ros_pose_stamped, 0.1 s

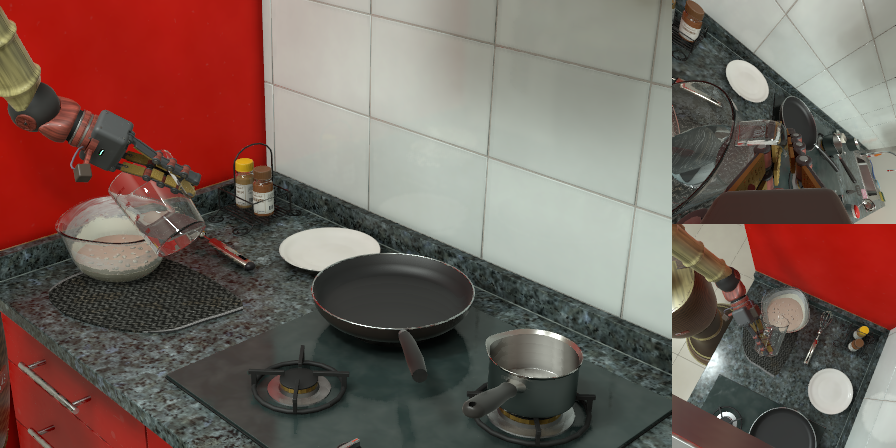R 433 343 237, 85 15 -50, 51 -44 74, 8. Camera 771 -1302 898, -5 91 -41, 100 5 0
pose: {position: {x: 0.4333, y: 0.3433, z: 0.2369}, orientation: {x: 0.716, y: 0.489, z: 0.454, w: 0.205}}
gripper: {position: 0.0083}

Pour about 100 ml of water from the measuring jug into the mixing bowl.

pose: {position: {x: 0.4331, y: 0.3437, z: 0.2378}, orientation: {x: 0.718, y: 0.489, z: 0.453, w: 0.203}}
gripper: {position: 0.0000}
